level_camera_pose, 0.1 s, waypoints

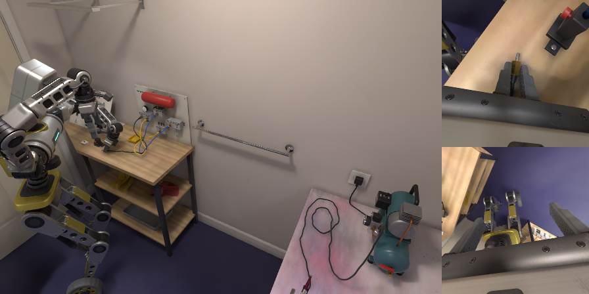R -508 527 897, 0 100 0, 28 0 -96, 110. L -773 988 1398, -56 83 6, 11 0 99, 15. Base. Camera 1784, -1 57 82, 100 1 0
R373632474500600500528500404110 L307747599444583506511500599015 B500500500

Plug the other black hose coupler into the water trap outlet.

L308739599444583506511500599000
